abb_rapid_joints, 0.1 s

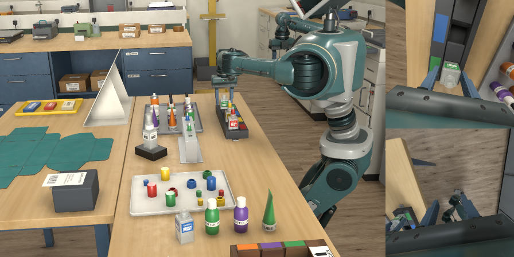R joints 130 95 -111 122 -82 107 -96, 308 -418 191, 0 0 -100, -82 -58 0, 52. L joints 88 -18 -98 47 -87 83 5, 485 -144 61, 0 0 -100, 86 51 0, 51. Torso joints 392. Base. Camera -236 1572 650, 43 -83 -36, -89 -45 -2
T_ROB_R: MoveAbsJ [130.1,94.8,-111.3,122.1,-82.5,107.4,-96.1], vmax, fine, tool0;
T_ROB_R: g_MoveTo 52.1;
T_ROB_L: MoveAbsJ [87.8,-17.7,-97.9,47.0,-86.6,83.5,5.1], vmax, fine, tool0;
T_ROB_L: g_MoveTo 51.2;
Set_torso [391.8];
Set_base [0.0,0.0,0.0];

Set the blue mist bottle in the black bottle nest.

T_ROB_L: MoveAbsJ [90.6,-17.0,-96.2,48.3,-85.3,85.7,5.6], vmax, fine, tool0;
Set_base [-0.1,0.1,0.0];
